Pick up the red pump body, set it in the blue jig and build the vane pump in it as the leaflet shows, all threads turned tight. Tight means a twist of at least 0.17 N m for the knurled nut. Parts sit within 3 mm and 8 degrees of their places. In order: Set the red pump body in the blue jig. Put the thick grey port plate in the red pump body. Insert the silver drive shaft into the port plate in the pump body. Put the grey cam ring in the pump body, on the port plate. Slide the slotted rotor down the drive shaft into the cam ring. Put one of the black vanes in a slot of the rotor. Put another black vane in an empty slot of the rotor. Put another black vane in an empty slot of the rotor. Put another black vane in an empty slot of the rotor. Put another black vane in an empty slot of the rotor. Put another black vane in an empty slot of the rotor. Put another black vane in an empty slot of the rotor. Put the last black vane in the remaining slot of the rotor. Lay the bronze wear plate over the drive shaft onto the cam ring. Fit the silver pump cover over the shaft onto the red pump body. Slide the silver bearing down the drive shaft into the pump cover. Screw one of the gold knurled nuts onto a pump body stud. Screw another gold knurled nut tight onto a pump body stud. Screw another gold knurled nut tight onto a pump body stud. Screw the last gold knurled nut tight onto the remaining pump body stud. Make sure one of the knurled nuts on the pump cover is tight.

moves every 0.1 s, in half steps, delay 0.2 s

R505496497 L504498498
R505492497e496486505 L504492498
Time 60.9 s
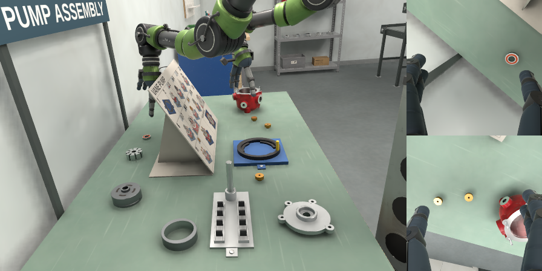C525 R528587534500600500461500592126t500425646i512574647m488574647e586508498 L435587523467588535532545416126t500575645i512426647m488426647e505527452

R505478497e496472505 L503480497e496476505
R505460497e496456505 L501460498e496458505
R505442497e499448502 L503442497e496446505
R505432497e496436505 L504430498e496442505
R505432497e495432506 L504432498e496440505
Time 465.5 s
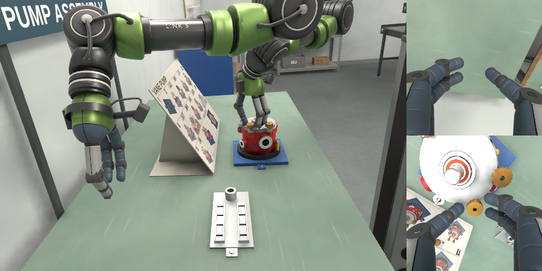C525 R523590454500600500573500432028t500477646i512522647m488522647e597528504 L451571357500600500502500400030t500524645i512477647m488477646e534512400

R502500501500470503500t500506500m500495500
Rt500506500i500495500m500495500
Rt500505500i500495500m500495500
Rt500500499i500495500m500495500
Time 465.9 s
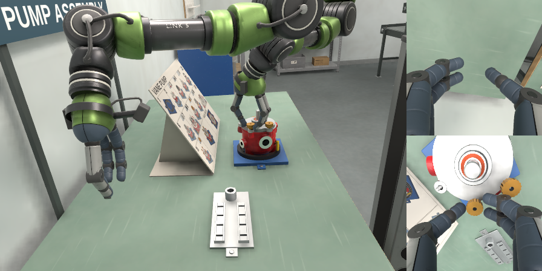C525 R523590454500600500586500449020t500481646i512518647m488519647e600529507 L451571357500600500502500400030t500524645i512477647m488477646e534512400

R504498501500500500500t500508497i500495498m500496498
Rt500517492i500489495m500490495
Rt500523489i500485493m500486494
Rt500523489
Rt500524488i500484493m500484494
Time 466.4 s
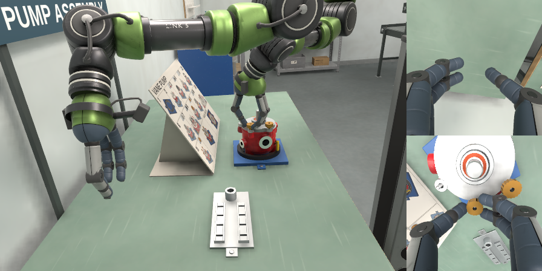C525 R523590454499600500587501450013t500484645i512514646m488514645e600529507 L451571357500600500502500400030t500524645i512477647m488477646e534512400

Rt500525487i500482492m500483493
hold
hold
R504498501498528499500i500483492
R504498501498554499500
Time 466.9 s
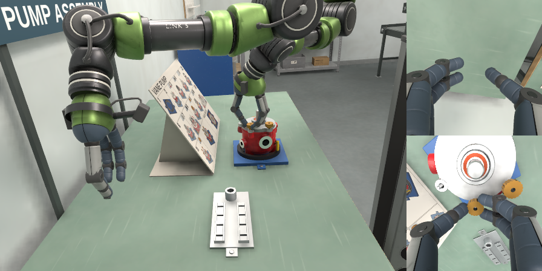C525 R523591454499600500587501450012t500484644i512514646m488514646e600529507 L451571357500600500502500400030t500524645i512477647m488477646e534512400

R504496501500552500500
hold
hold
hold
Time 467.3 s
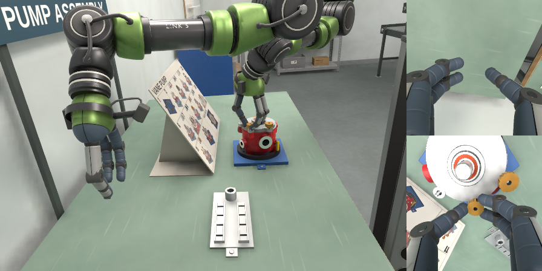C525 R523591455500600500573500431012t500484644i512513646m488514646e597528504 L451571357500600500502500400030t500524645i512477647m488477646e534512400

hold
R504496501500502500500
R504498501500518500500i500483492m500482492
R504498501500546500500
R504496501500556500500
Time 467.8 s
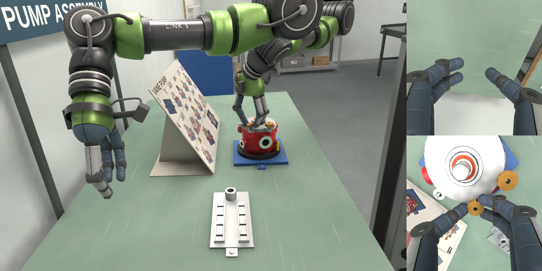C525 R523591455500600500571500430012t500484644i512513646m488514646e597528503 L451571357500600500502500400030t500524645i512477647m488477646e534512400

R504496501500542500500
hold
hold
R504496501500504500500
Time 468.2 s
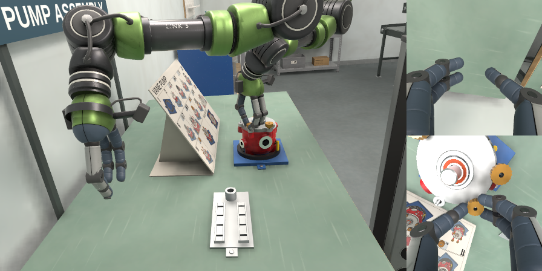C525 R523591455500600500552500415012t500484644i512513645m488514646e594527501 L451571357500600500502500400030t500524645i512477647m488477646e534512400

hold
R504498501500508500500
R504498501500532500500
R504496501500554500500
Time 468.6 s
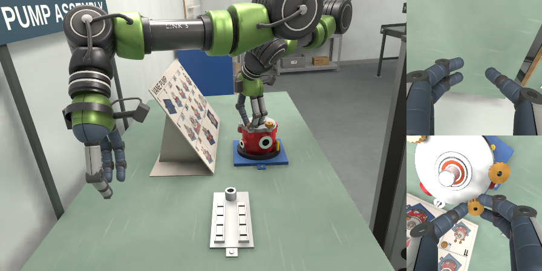C525 R523591455500600500551500414012t500484644i512513645m488514646e594527500 L451571357500600500502500400030t500524645i512477647m488477646e534512400

R504496501500550500500
R504496501500532500500
hold
hold
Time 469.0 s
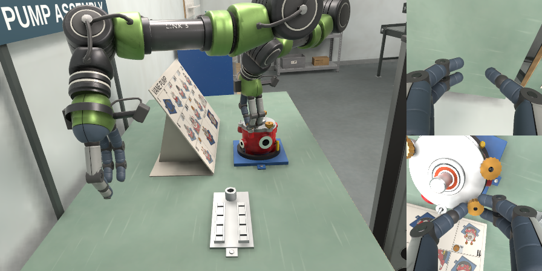C525 R523591455500600500529500404012t500484644i512513645m488515646e591525498 L451571357500600500502500400030t500524645i512477647m488477646e534512400

Rt500526487m500480491
hold
R503498500500490500500t500514495i500491497m500489496
R501498498500468500500t500499500i500500501m500499500
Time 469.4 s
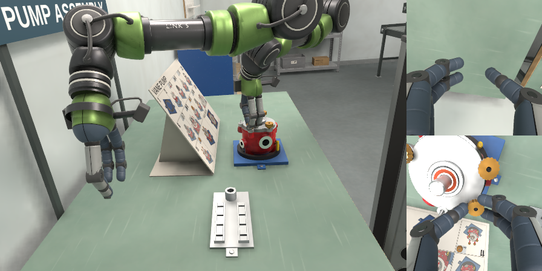C525 R523591455500600500527500404012t500484644i512513645m488515646e590525498 L451571357500600500502500400030t500524645i512477647m488477646e534512400

R501498498500446500500t500499500i500501500m500501500
R503498500500434500500t500498500i500503500m500503500
R503498500502430501500t500504499i500498500m500498500
R502498501502428501500t500509497i500494498m500494498
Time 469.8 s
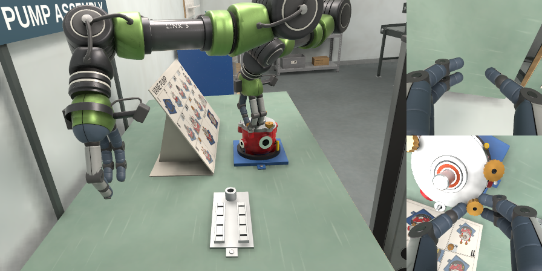C525 R523591455500600500550500413017t500481645i512515646m488517646e593526500 L451571357500600500502500400030t500524645i512477647m488477646e534512400

R502498501500440503500t500514495i500490497m500490497
R502498501499462502500
hold
hold
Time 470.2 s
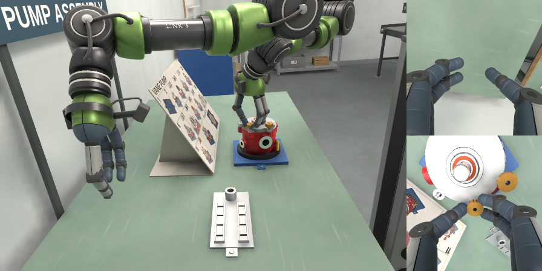C525 R523590455500600500577500436014t500483645i512513646m488515646e598528504 L451571357500600500502500400030t500524645i512477647m488477646e534512400

hold
hold
R503498500500528500500t500519492i500486495m500486495
R503498500500554500500t500527486i500480491m500479491
R503498500500552500500
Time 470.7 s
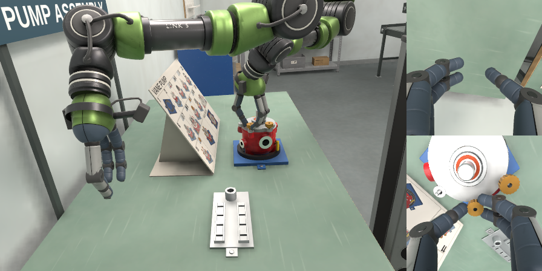C525 R523590455500600500578500437014t500483645i512513646m488515646e598529504 L451571357500600500502500400030t500524645i512477647m488477646e534512400

hold
R501496498t500525487i500484492
hold
hold
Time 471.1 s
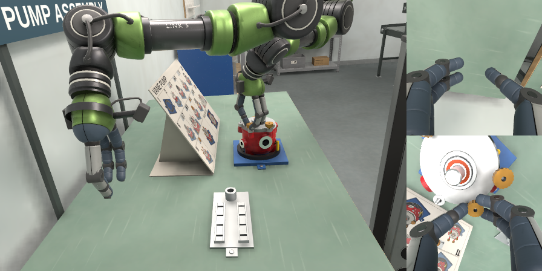C525 R523591455500600500560500420011t500484644i512511645m488515646e595527502 L451571357500600500502500400030t500524645i512477647m488477646e534512400

Rt500519492i500488495m500484494
Rt500506498i500496499m500494499
Rt500499500i500501500m500501500
Rt500498500i500502500m500502500
Rt500498499i500503499m500503499
Rt500497499i500503499m500504499
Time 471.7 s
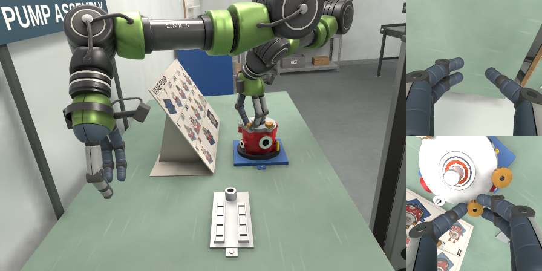C525 R523590455500600500560500420016t500481645i512513646m488517646e595527502 L451571357500600500502500400030t500524645i512477647m488477646e534512400

Rm500503500
hold
Rt500501500
hold
Rt500500501i500504501m500501500
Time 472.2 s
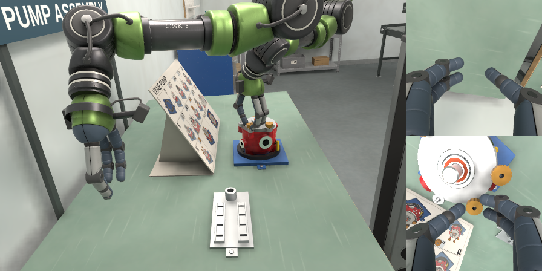C525 R523590454500600500559500420021t500480644i512516645m488520646e595527501 L451571357500600500502500400030t500524645i512477647m488477646e534512400

Rt500499501i500505501
Rt500498501m500502500
Ri500503501
hold
R503488503499504502500t500498500i500502500m500501500
R502470504497508500500
